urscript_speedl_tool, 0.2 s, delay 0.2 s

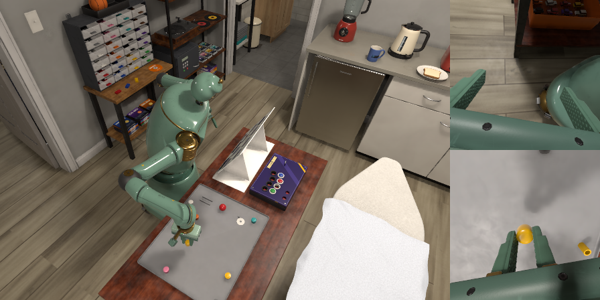R -125 1142 587, 0 100 0, -96 0 29, 23. L -69 1372 1570, 45 77 -45, -71 0 -70, 110. Base. Camera 1930, 2 71 71, 100 -3 0

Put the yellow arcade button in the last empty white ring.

speedl(in_tool([-0.012, -0.009, -0.010, 0.00, 0.00, 0.00]), a=5) # right
rq_move(254) # right
speedl(in_tool([0.000, 0.000, 0.000, 0.00, 0.00, 0.00]), a=5) # left
rq_move(0) # left
set_base([0.000, 0.000, 0.00])
